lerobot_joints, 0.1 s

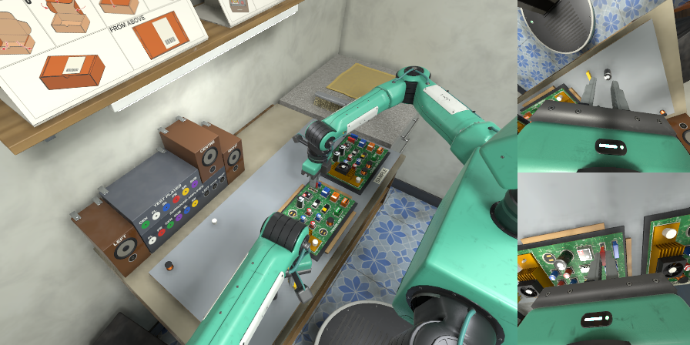R joints 88 44 -96 117 -95 84 73, 502 -170 77, 0 0 -100, 0 -100 0, 8. L joints 96 59 -89 142 -83 91 -138, 362 217 168, 0 0 -100, 66 75 0, 29. Torso joints 641. Base. Camera 199 467 867, 45 -52 -73, -78 -62 -4
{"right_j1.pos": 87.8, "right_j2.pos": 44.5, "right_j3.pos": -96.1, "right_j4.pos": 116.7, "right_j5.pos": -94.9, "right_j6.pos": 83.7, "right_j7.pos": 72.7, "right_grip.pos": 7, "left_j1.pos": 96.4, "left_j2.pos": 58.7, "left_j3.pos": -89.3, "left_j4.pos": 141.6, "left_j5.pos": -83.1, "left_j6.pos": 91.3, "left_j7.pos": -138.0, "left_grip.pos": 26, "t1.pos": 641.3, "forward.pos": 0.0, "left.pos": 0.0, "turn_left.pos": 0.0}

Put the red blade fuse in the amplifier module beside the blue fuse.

{"right_j1.pos": 87.2, "right_j2.pos": 44.4, "right_j3.pos": -96.4, "right_j4.pos": 116.5, "right_j5.pos": -95.7, "right_j6.pos": 83.2, "right_j7.pos": 72.6, "right_grip.pos": 0, "left_j1.pos": 96.4, "left_j2.pos": 58.7, "left_j3.pos": -89.3, "left_j4.pos": 141.6, "left_j5.pos": -83.1, "left_j6.pos": 91.3, "left_j7.pos": -138.0, "left_grip.pos": 26, "t1.pos": 641.3, "forward.pos": 0.0, "left.pos": 0.0, "turn_left.pos": 0.0}
